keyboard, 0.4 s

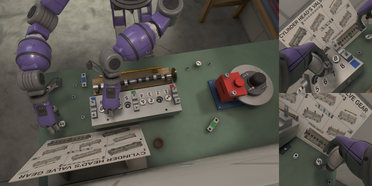R -327 791 175, 0 100 0, 18 0 -98, 44, tips 15 18 124, 24 76 126, 6 76 125, -10 40 66. L -101 751 231, 0 100 0, 2 0 100, 22, tips 15 -28 124, 24 -65 125, 7 -64 125, -10 -42 56. Base. Camera 868, 2 93 36, 100 -3 0

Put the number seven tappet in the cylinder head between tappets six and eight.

L> f5 x15
